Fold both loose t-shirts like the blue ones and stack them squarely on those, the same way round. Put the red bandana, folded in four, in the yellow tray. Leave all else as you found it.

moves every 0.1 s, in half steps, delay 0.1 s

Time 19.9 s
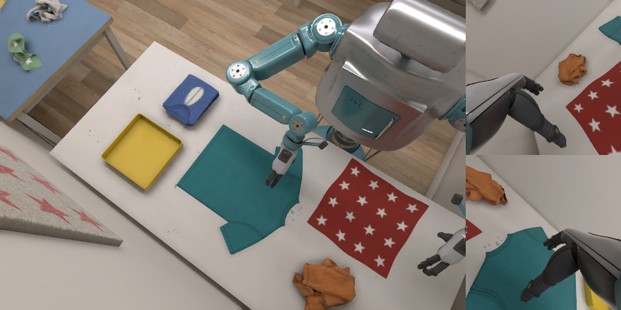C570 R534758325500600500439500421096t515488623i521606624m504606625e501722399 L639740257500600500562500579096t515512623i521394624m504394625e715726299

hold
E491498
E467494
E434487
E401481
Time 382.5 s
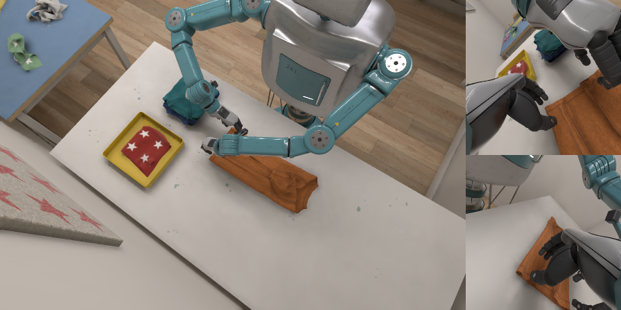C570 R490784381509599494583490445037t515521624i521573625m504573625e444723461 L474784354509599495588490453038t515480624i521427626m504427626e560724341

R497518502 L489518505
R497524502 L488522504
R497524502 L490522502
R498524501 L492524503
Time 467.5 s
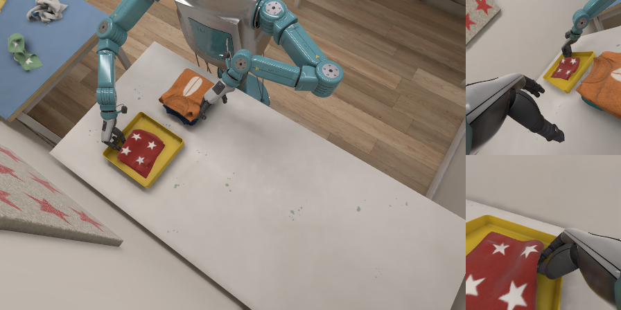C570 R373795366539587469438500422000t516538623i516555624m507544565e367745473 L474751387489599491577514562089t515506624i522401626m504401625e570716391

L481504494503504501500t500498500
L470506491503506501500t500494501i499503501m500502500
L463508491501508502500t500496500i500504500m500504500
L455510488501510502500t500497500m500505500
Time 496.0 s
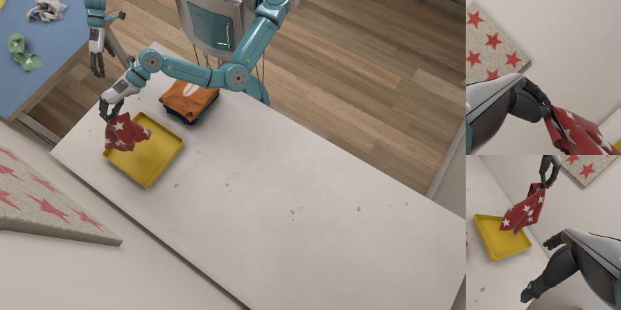C570 R372737429496598479483479404096t515488623i521604625m504607625e354717528 L397712359461582458556557560000t516457622i521443625m505446623e493721399

hold
hold
hold
hold
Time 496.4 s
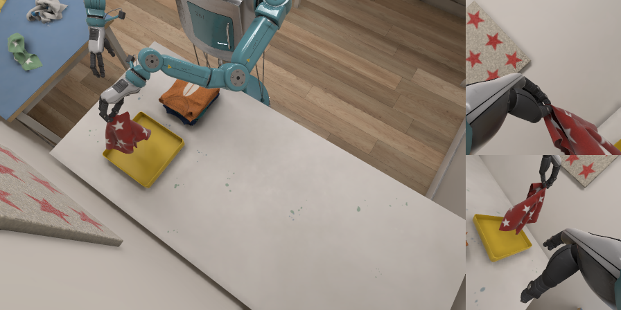C570 R372737429496598479483479404096t515488623i521604625m504607625e354717528 L397711359461582458556557560000t516457622i521443625m505446623e493721399

hold
hold
hold
hold
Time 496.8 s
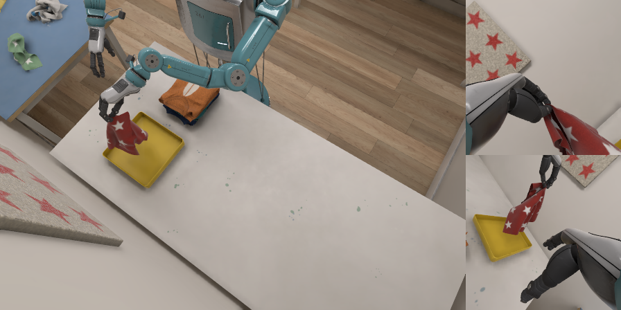C570 R372737429496598479483479404096t515488623i521604625m504607625e354717528 L397711359461582458556557560000t516457622i521443625m505446623e493721399

hold
hold
hold
hold
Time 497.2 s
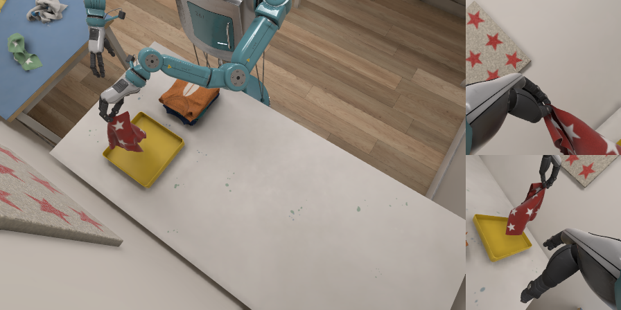C570 R372737429496598479483479404096t515488623i521604625m504607625e354717528 L397711359461582458556557560000t516457622i521443625m505446623e493721399

hold
hold
hold
hold
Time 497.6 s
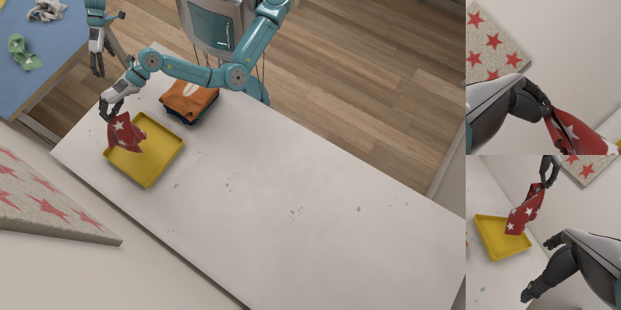C570 R372737429496598479483479404096t515488623i521604625m504607625e354717528 L397711359461582458556557560000t516457622i521443625m505446623e493721399

hold
hold
hold
hold
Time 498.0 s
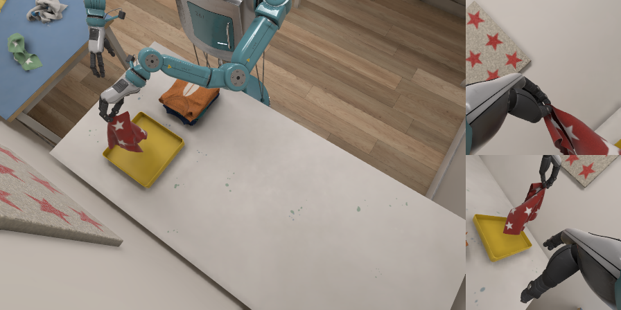C570 R372737429496598479483479404096t515488623i521604625m504607625e354717528 L397711359461582458556557560000t516457622i521443625m505446623e493721399

hold
hold
hold
hold
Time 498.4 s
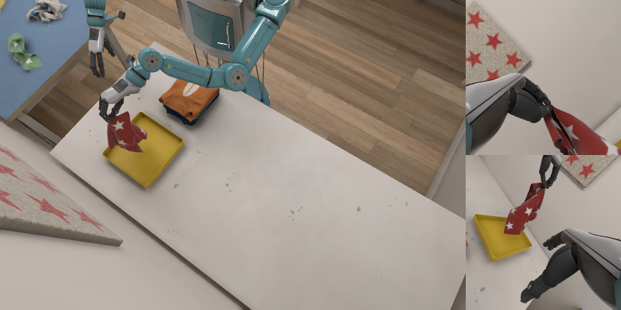C570 R372737429496598479483479404096t515488623i521604625m504607625e354717528 L397711359461582458556557560000t516457622i521443625m505446623e493721399

hold
hold
hold
hold
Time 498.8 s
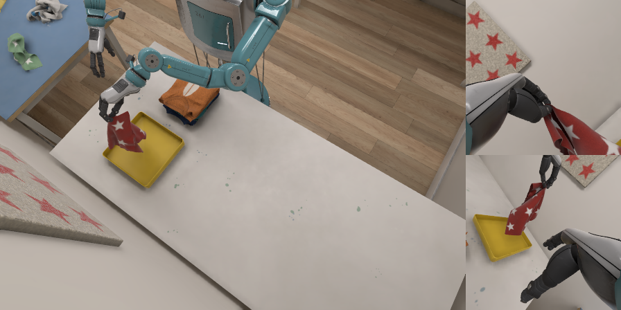C570 R372737429496598479483479404096t515488623i521604625m504607625e354717528 L397711359461582458556557560000t516457622i521443625m505446623e493721399

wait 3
B500505499
B501514497
B502524495
B503533494
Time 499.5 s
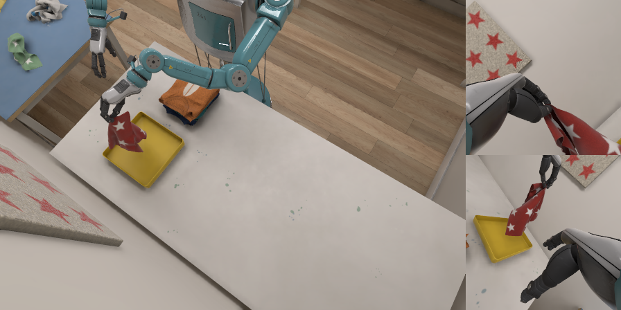C570 R375737427496598479483479404096t515488623i521604625m504607625e359717527 L400711357461582458556557560000t516457622i521443625m505446623e497721396

B503540492
B504547490
B504554489
B505559488
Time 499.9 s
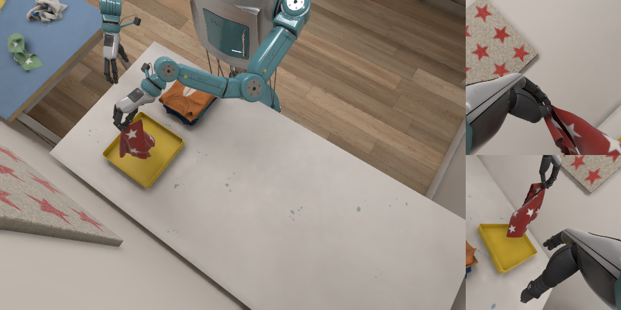C570 R390737419496598479480479404096t515488623i521604625m504607625e376717519 L413711348460582459558557558000t516457622i521443625m505446623e511721385

R502500499 B505563487
B506566487
B506568486
B506568486
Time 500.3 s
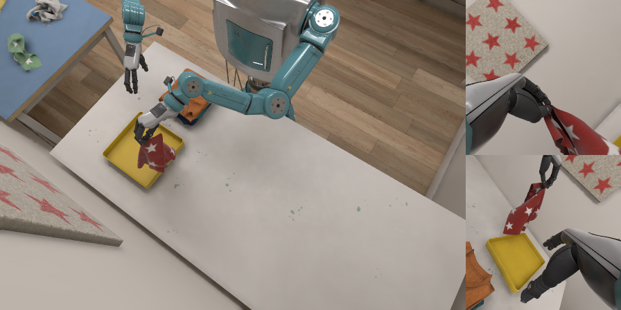C570 R411737407495598480476479405096t515488623i521604625m504607625e401717508 L431711335458582461560557556000t516457622i521443625m505446623e530721368

B506567486
B505565487
B505561487
B505557488
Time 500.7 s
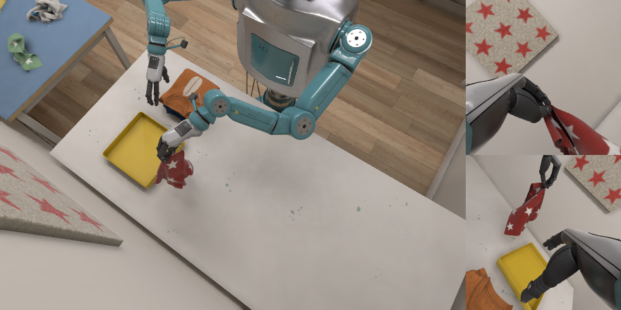C570 R432737394494598480472479406096t515488623i521604625m504607625e426717495 L448711322456582463562557553000t516457622i521443625m505446623e549721350

B504551490
B504544491
B503537492
B502529494
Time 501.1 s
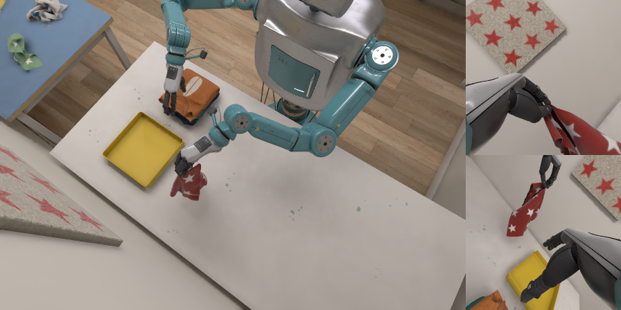C570 R445737385493598480469479407096t515488623i521604625m504607625e442717486 L460711312455582464564557551000t516457622i521443625m505446623e561721337

B501520496
B501511498
hold
hold
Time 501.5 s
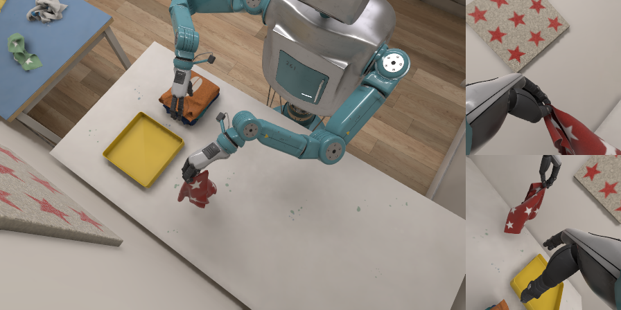C570 R449737382493598480469479407096t515488623i521604625m504607625e447717483 L463711309455582465564557551000t516457622i521443625m505446623e565721334

hold
hold
hold
hold
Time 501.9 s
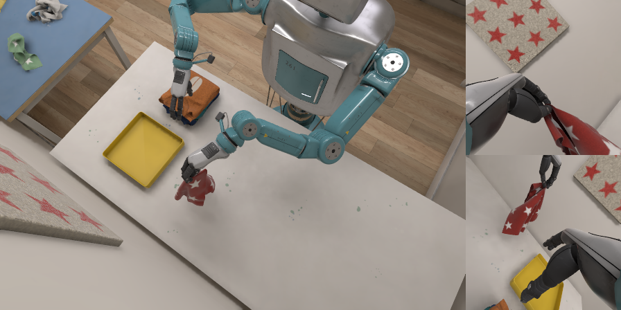C570 R449737382493598480469479407096t515488623i521604625m504607625e447717483 L463711309455582465564557551000t516457622i521443625m505446623e564721334

hold
hold
hold
hold
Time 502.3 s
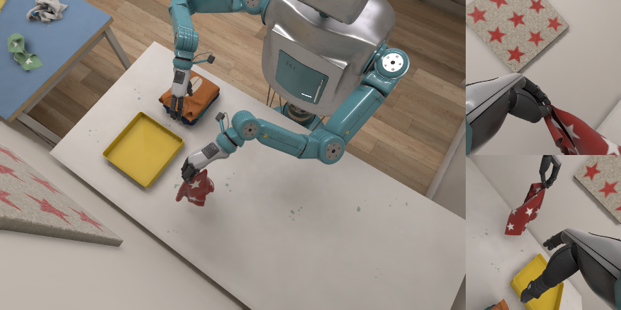C570 R449737382493598480469479407096t515488623i521604625m504607625e447717483 L463711309455582465564557551000t516457622i521443625m505446623e564721334

hold
hold
hold
hold
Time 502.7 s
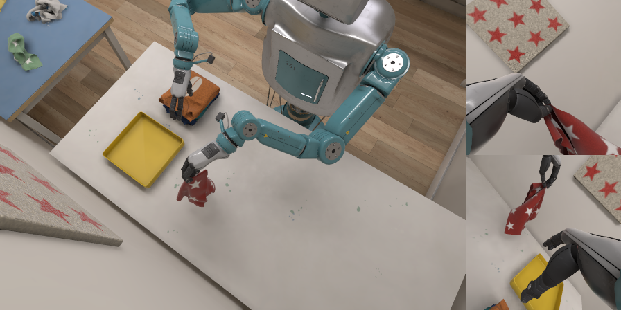C570 R449737382493598480469479407096t515488623i521604625m504607625e447717483 L463711309455582465564557551000t516457622i521443625m505446623e564721334

hold
hold
hold
hold
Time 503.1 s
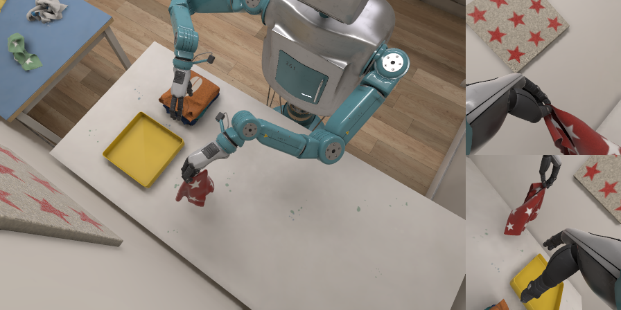C570 R449737382493598480469479407096t515488623i521604625m504607625e447717483 L463711309455582465564557551000t516457622i521443625m505446623e564721334

hold
hold
hold
hold
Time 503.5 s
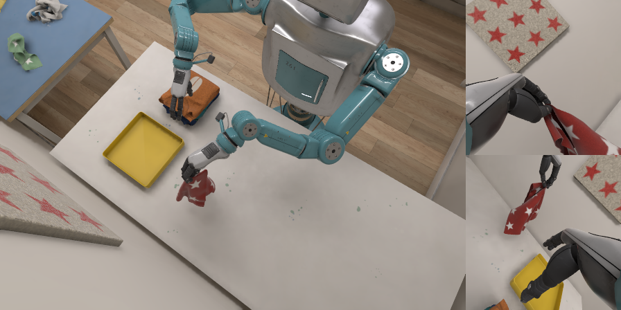C570 R449737382493598480469479407096t515488623i521604625m504607625e447717483 L463711309455582465564557551000t516457622i521443625m505446623e564721334

hold
hold
hold
hold
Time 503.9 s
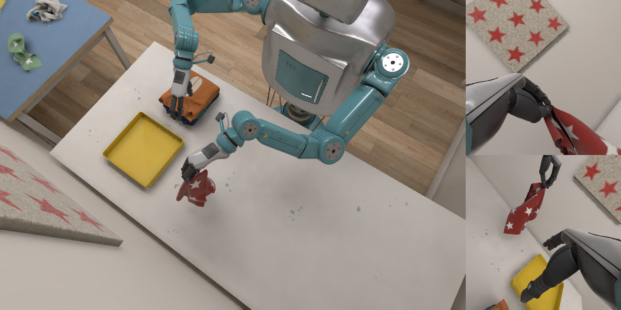C570 R449737382493598480469479407096t515488623i521604625m504607625e447717483 L463711309455582465564557551000t516457622i521443625m505446623e564721334

hold
hold
hold
hold
hold
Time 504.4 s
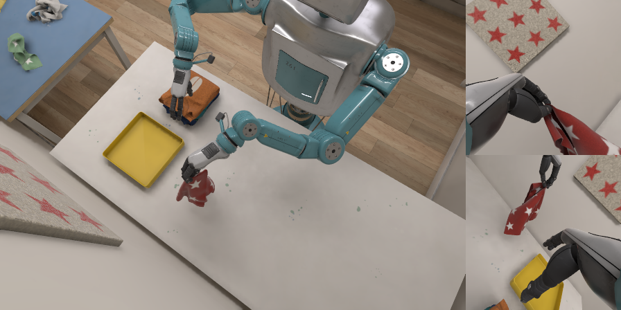C570 R449737382493598480469479407096t515488623i521604625m504607625e447717483 L463711309455582465564557551000t516457622i521443625m505446623e564721334

hold
hold
hold
hold
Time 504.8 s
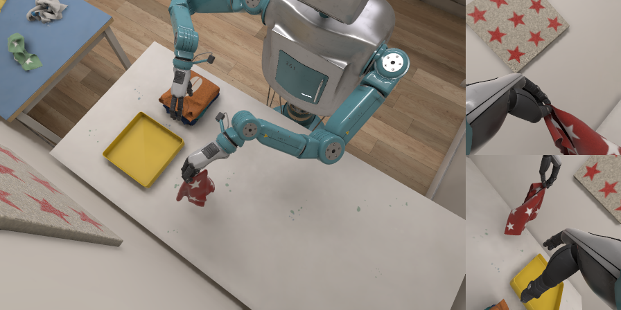C570 R449737382493598480469479407096t515488623i521604625m504607625e447717483 L463711309455582465564557551000t516457622i521443625m505446623e564721334

hold
hold
hold
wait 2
L504500505500502500500
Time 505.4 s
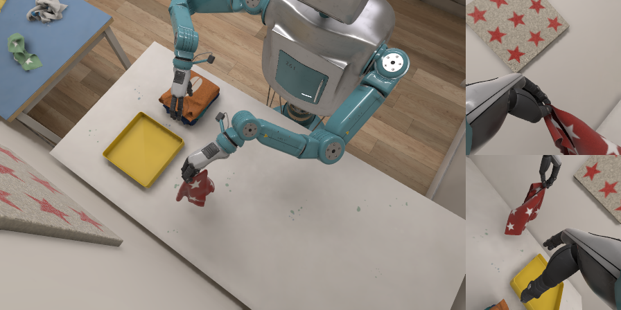C570 R449737382493598480469479407096t515488623i521604625m504607625e447717483 L463711309455582465564557551000t516457622i521443625m505446623e564721334

L507500510500504500500
L511500514500506497500
L515500519500510497500
L518502524500512497500
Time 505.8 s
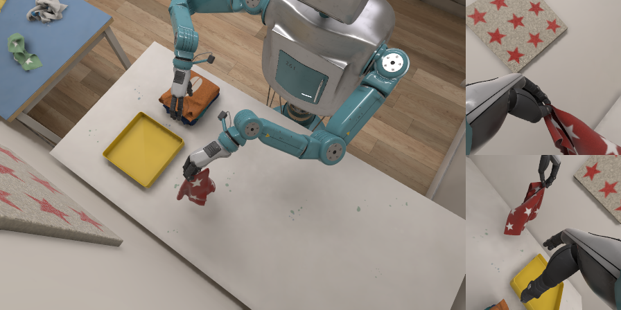C570 R449737382493598480469479407096t515488623i521604625m504607625e447717483 L465711311455583466567556549000t516457622i521443625m505446623e566723333

L524502527500514497500
L526502533500516497500
L528502536500518497500
L530504542499520496500
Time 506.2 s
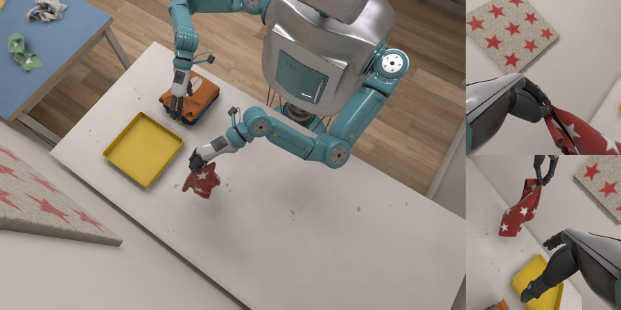C570 R449737382493598480469479407096t515488623i521604625m504607625e447717483 L469712318453583471572555541000t516457622i521443625m505446623e571726331

L533504546501522494500e533500477
L536504550501524494500e540490470
L538506549502524496500e538494474
L536506550502524496500
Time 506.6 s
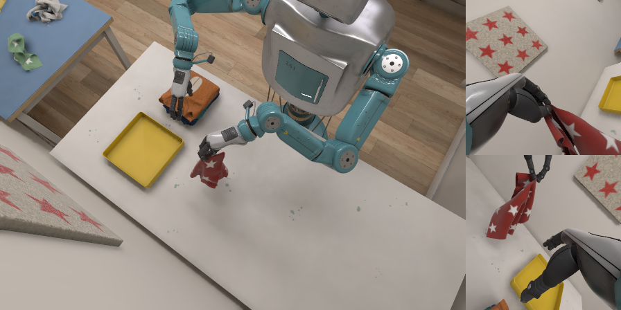C570 R449737382493598480469479407096t515488623i521604625m504607625e447717483 L477713328451585479580553528000t516457622i521443625m505446623e578726326

L536506550501526494500
L536506550501526494500
L535506549501526494500
L534508547498526494500
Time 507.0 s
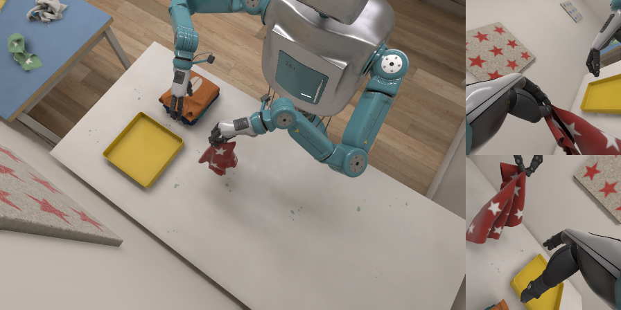C570 R449737382493598480469479407096t515488623i521604625m504607625e447717483 L484714339451586488585550513000t516457622i521443625m505446623e584727324

L532508548498524494500
L531508547498524494500
L530508542499522496500
L528508539499522496500
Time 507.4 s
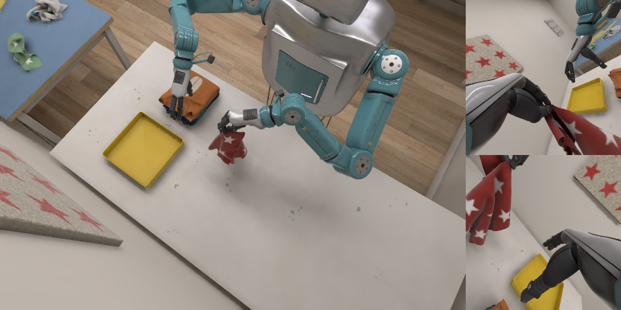C570 R449737382493598480469479407096t515488623i521604625m504607625e447717483 L491716350453588495588547497000t516457622i521443625m505446623e587728322

L525508536499520496500
L521508534499518496500
L520508533499516496500
L519508528499516496500
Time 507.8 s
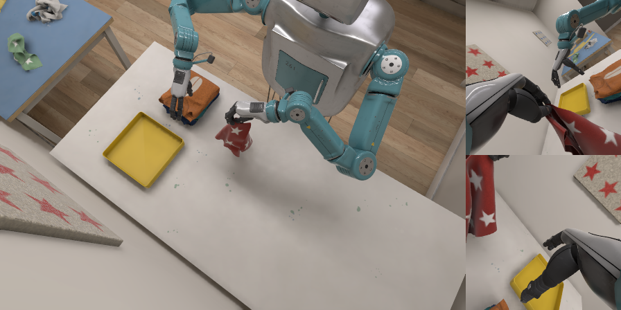C570 R449737382493598480469479407096t515488623i521604625m504607625e447717483 L497718358455589500588545484000t516457622i521443625m505446623e589728322

L517508525500514497500
L513506520500512497500
L512504519499510498500
L509504515499508498500
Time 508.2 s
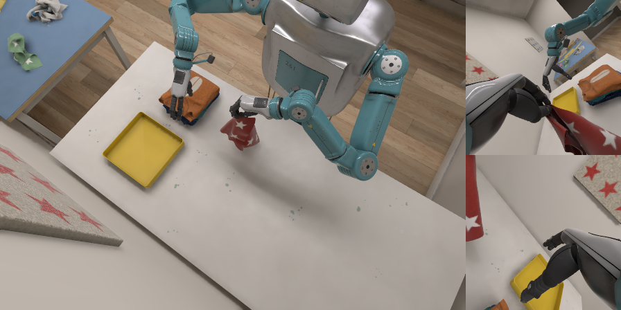C570 R449737382493598480469479407096t515488623i521604625m504607625e447717483 L500719363457590504587543475000t516457622i521443625m505446623e590729322

L509504511499508498500
L507504510
L503502508500504500500
L501500504
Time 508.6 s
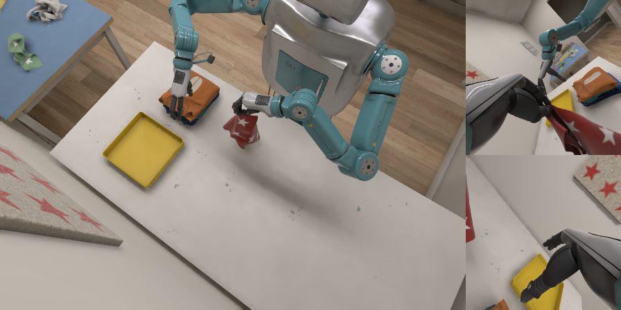C570 R449737382493598480469479407096t515488623i521604625m504607625e447717483 L502720365458591505586542471000t516457622i521443625m505446623e591729322

hold
hold
hold
hold
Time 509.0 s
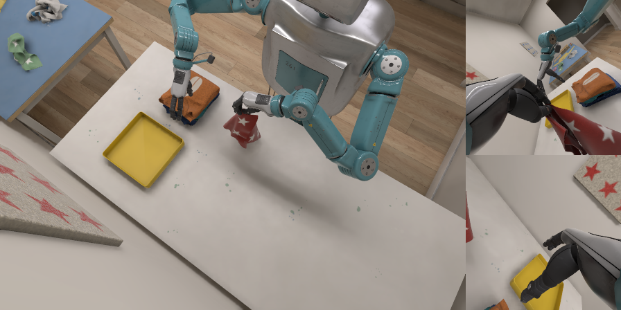C570 R449737382493598480469479407096t515488623i521604625m504607625e447717483 L502720366458590506586542470000t516457622i521443625m505446623e591729322

L501500502
hold
hold
hold
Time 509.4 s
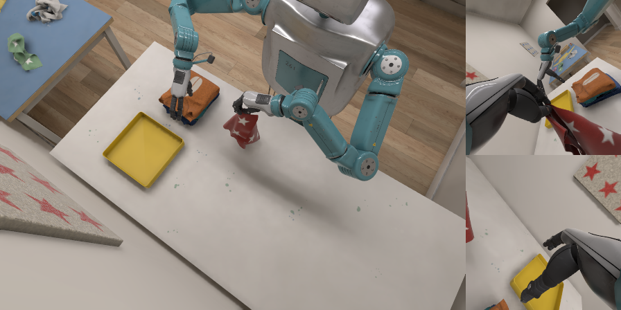C570 R449737382493598480469479407096t515488623i521604625m504607625e447717483 L502720366458590506586542470000t516457622i521443625m505446623e591729322

hold
hold
hold
hold
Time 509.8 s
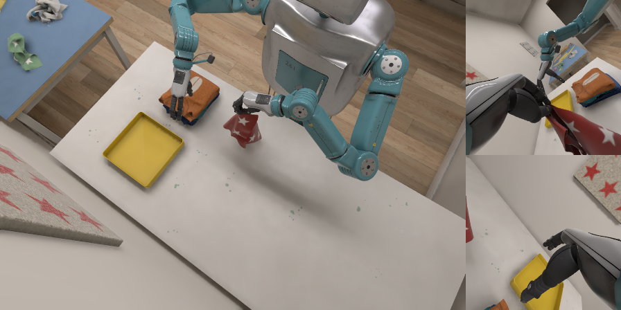C570 R449737382493598480469479407096t515488623i521604625m504607625e447717483 L502720366458590506586542470000t516457622i521443625m505446623e591729322

hold
L498500501
hold
hold
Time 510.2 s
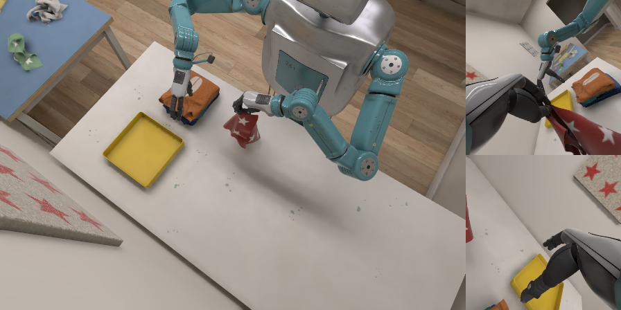C570 R449737382493598480469479407096t515488623i521604625m504607625e447717483 L502720366458590506586542470000t516457622i521443625m505446623e590729322

hold
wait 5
L499500498
L498504494
L495510491499500498500
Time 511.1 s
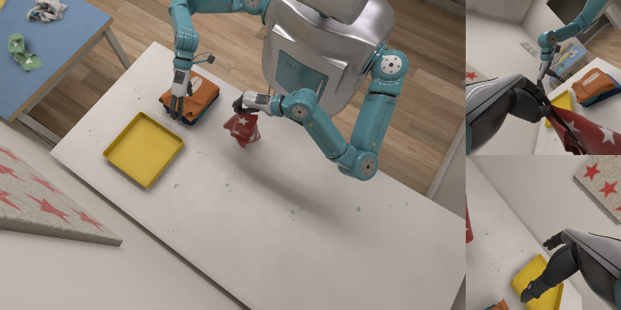C570 R449737382493598480469479407096t515488623i521604625m504607625e447717483 L502720366458590506586542470000t516457622i521443625m505446623e591729322

L492516486
L488520481499498498500
L486524475497498500500
L484528472496498498500
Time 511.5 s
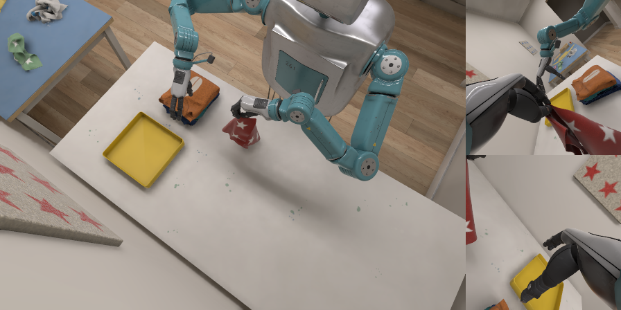C570 R449737382493598480469479407096t515488623i521604625m504607625e447717483 L500724362459591505586541471000t516457622i521443625m505446623e592731322

L483534468496498498500
L479540463496496498500
L478542461496496498500
L478542461496498498500
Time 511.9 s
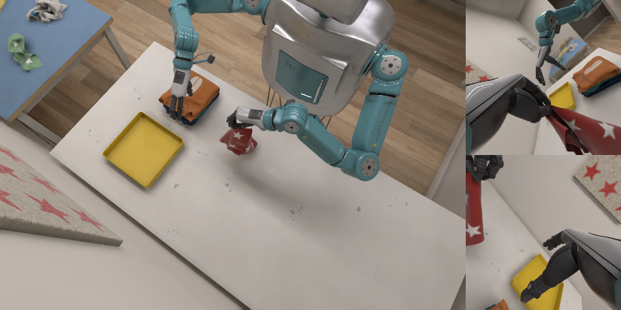C570 R449737382493598480469479407096t515488623i521604625m504607625e447717483 L496731355460592501588539471000t516457622i521443625m505446623e593733323

L477542460495498496500
L477544460495498496500
L478544461496498498500
L478544461496496498500
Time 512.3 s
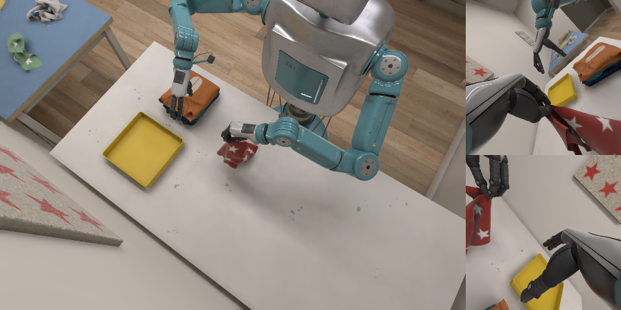C570 R449737382493598480469479407096t515488623i521604625m504607625e447717483 L491741346462593498589536471000t516457622i521443625m505446623e593735324

L478544461496494498500
L478544464496494498500
L478544464496494498500
L478546461496494498500
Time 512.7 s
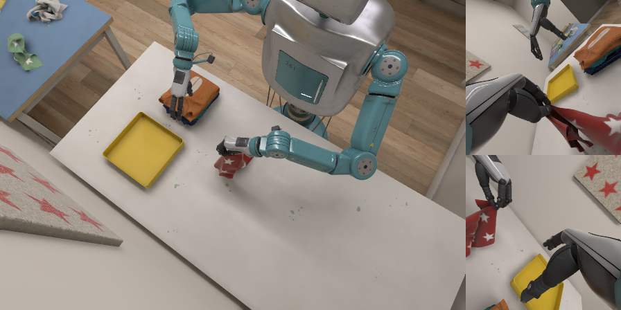C570 R449737382493598480469479407096t515488623i521604625m504607625e447717483 L486750338464593494590533473000t516457622i521443625m505446623e592737325

L481546462496492498500
L479546463496492498500
L478546464496492498500
L479546463498492497500
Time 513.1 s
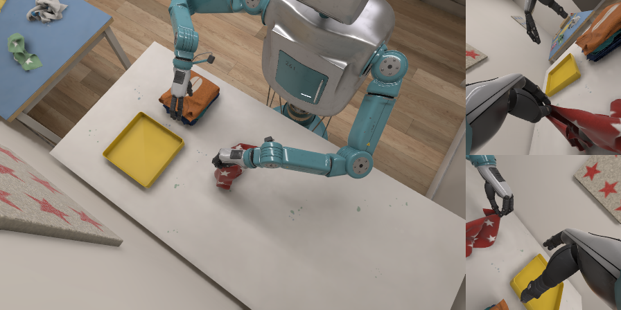C570 R449737382493598480469479407096t515488623i521604625m504607625e447717483 L482760330466594490592531477000t516457622i521443625m505446623e589738327

L479546463499494498500
L479546463497494500500
L479548463496492498500
L479546463496492498500
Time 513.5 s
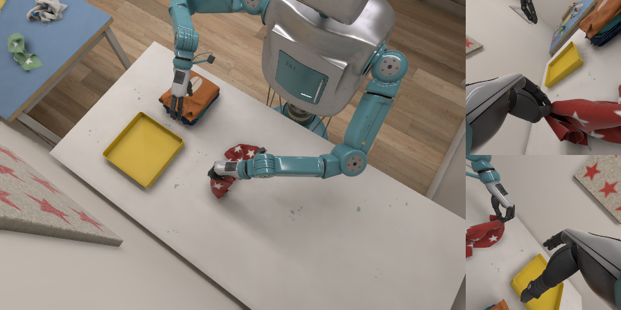C570 R449737382493598480469479407096t515488623i521604625m504607625e447717483 L477770322468594487594529482000t516457622i521444625m505446623e585739330

L479544463496492498500
L480544465496492498500
L483542468497492500500
L484538469497492500500
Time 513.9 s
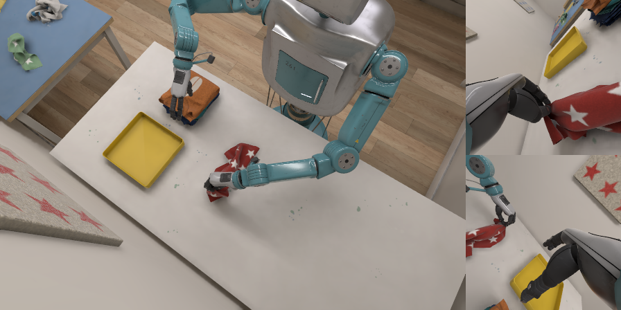C570 R449737382493598480469479407096t515488623i521604625m504607625e447717483 L473780314471594483595527486000t516457622i521444625m505446623e579739333

L486532473497494500500
L487528477499494498500
L490524480
L491520485497496500500
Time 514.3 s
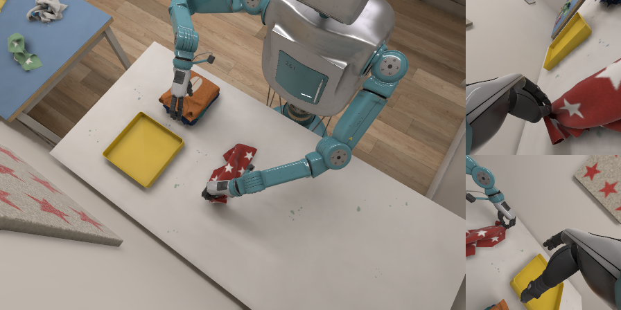C570 R449737382493598480469479407096t515488623i521604625m504607625e447717483 L470787309472594481596526490000t516457622i521444625m505446623e573738336

L493514488497496500500
L495510491
L498506494
hold
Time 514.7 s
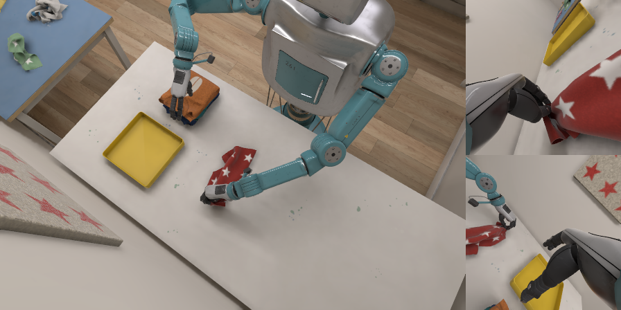C570 R449737382493598480469479407096t515488623i521604625m504607625e447717483 L469789306473594479596526492000t516457622i521444625m505446623e571737338

hold
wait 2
R502502499t500501500i501500500m500498500
Lt501491496i499509496m500501500
R503504500i500501500 L500498500t500502500i500501499m499495502
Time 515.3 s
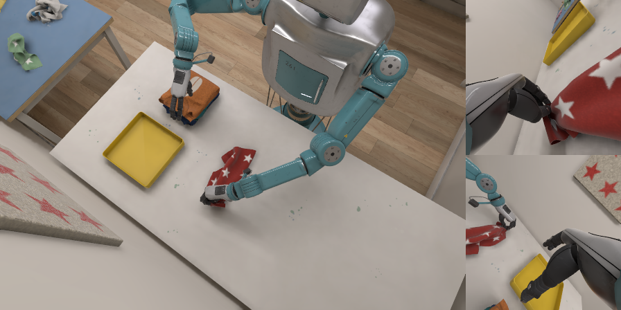C570 R449738382493598480469479407096t515489623i521603625m504606625e447717483 L469790306473594479596526492000t516457622i521444625m505446623e571737338

R506506501500498500500t500501501i500501500m500498500 L500496500t499508502i500498500m499494502
R506508501 L500492500t499516503i500491501m500488502
R507508500t500503501i500498500m500497500 L501488502t499516502i500488501m500490501
R507510500 L501484502500498500500t500510501i500492501
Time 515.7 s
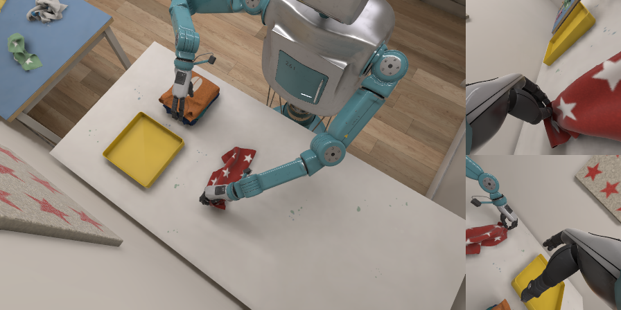C570 R450739382493598480470479407096t515489623i521603625m504604625e447717483 L469788306473594479596526492014t515467624i521438625m504438625e571737337

R507510500502498499500t500503501m500497500 L504484502503496500500
R510512500t501503501i500503499m500499500 L505480504503494500500
R510514500500498500500t501506502i500501500m500498501 L508474507503492500500
R510514500500498500500t500503500i500501499m500497500 L510468507504490499500
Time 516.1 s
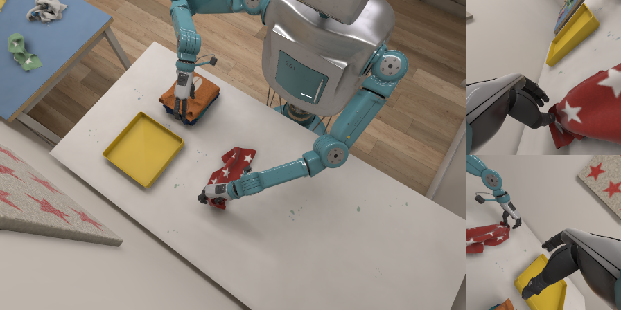C570 R452741382494598481470480407091t515493625i521598627m504601625e447718483 L470784307473594480596526495026t515474625i521433626m504433625e574737335

R510514500500498500500m500495500 L512466509506490498500e521496484
R512514499500496500500t500501499i500499499 L514474512504488499500e520500487
R512514499t500502499i500498499m500495500 L515484519506486501500
R510514500t500504500i500496500 L517492522507484500500
